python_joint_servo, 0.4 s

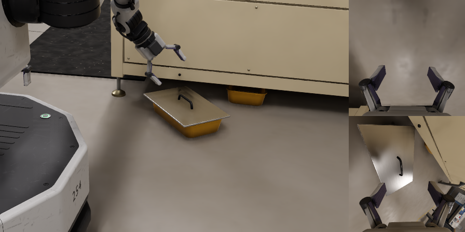R joints 99 -4 61 118 43 17, 710 -343 174, 22 -60 -77, 50 -61 62, 96. L joints 114 -22 94 26 -20 -4, 537 104 158, 0 0 -100, 0 100 0, 96. Torso joints 33. Camera -715 -532 724, 89 11 -44, 14 -99 5
right.servo_j([1.731, -0.064, 1.073, 2.064, 0.753, 0.302])
right.gripper.move(0.096)
left.servo_j([1.998, -0.385, 1.645, 0.455, -0.357, -0.076])
left.gripper.move(0.096)
torso.move(0.033)

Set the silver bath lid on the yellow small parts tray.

finish()
